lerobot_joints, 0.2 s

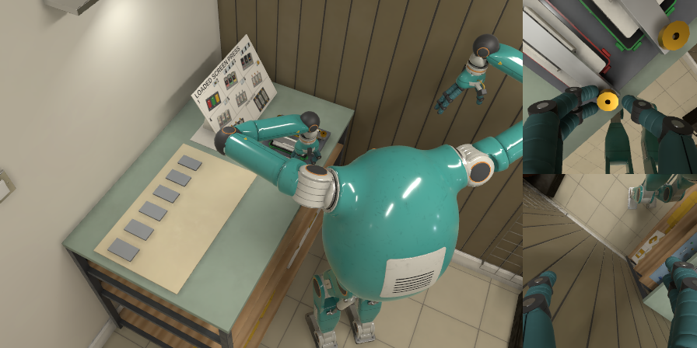R joints -17 109 63 122 -55 106 137, 267 -350 1153, 0 0 -100, 0 100 0, 126, tips 0 -75 146, 12 74 147, -12 74 147. L joints 78 57 -75 123 -103 82 -8, 361 139 860, 0 -1 -100, -2 -100 1, 28, tips 0 23 146, 12 -22 146, -12 -22 146. Torso joints 472. Base. Camera -711 571 2262, 60 -15 -79, -23 -97 0
{"right_j1.pos": -17.0, "right_j2.pos": 109.5, "right_j3.pos": 62.5, "right_j4.pos": 121.8, "right_j5.pos": -55.1, "right_j6.pos": 105.9, "right_j7.pos": 137.1, "right_grip.pos": 100, "right_thumb_x.pos": 0.0, "right_thumb_y.pos": -74.9, "right_thumb_z.pos": 145.6, "right_index_x.pos": 11.5, "right_index_y.pos": 73.6, "right_index_z.pos": 146.7, "right_middle_x.pos": -11.5, "right_middle_y.pos": 73.6, "right_middle_z.pos": 146.7, "left_j1.pos": 78.0, "left_j2.pos": 57.2, "left_j3.pos": -74.7, "left_j4.pos": 123.4, "left_j5.pos": -102.5, "left_j6.pos": 82.4, "left_j7.pos": -7.9, "left_grip.pos": 22, "left_thumb_x.pos": 0.0, "left_thumb_y.pos": 23.2, "left_thumb_z.pos": 145.5, "left_index_x.pos": 11.5, "left_index_y.pos": -21.5, "left_index_z.pos": 146.3, "left_middle_x.pos": -11.5, "left_middle_y.pos": -21.7, "left_middle_z.pos": 146.4, "t1.pos": 471.9, "forward.pos": 0.0, "left.pos": 0.0, "turn_left.pos": 0.0}

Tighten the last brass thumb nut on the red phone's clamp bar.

{"right_j1.pos": -16.9, "right_j2.pos": 109.4, "right_j3.pos": 62.7, "right_j4.pos": 121.9, "right_j5.pos": -55.0, "right_j6.pos": 106.1, "right_j7.pos": 137.2, "right_grip.pos": 100, "right_thumb_x.pos": 0.0, "right_thumb_y.pos": -74.9, "right_thumb_z.pos": 145.6, "right_index_x.pos": 11.5, "right_index_y.pos": 73.6, "right_index_z.pos": 146.8, "right_middle_x.pos": -11.5, "right_middle_y.pos": 73.6, "right_middle_z.pos": 146.8, "left_j1.pos": 76.9, "left_j2.pos": 57.2, "left_j3.pos": -73.2, "left_j4.pos": 123.3, "left_j5.pos": -102.8, "left_j6.pos": 83.3, "left_j7.pos": 20.1, "left_grip.pos": 22, "left_thumb_x.pos": 0.0, "left_thumb_y.pos": 22.7, "left_thumb_z.pos": 145.5, "left_index_x.pos": 11.5, "left_index_y.pos": -21.5, "left_index_z.pos": 146.2, "left_middle_x.pos": -11.5, "left_middle_y.pos": -21.8, "left_middle_z.pos": 146.4, "t1.pos": 471.4, "forward.pos": 0.0, "left.pos": -0.1, "turn_left.pos": 0.0}
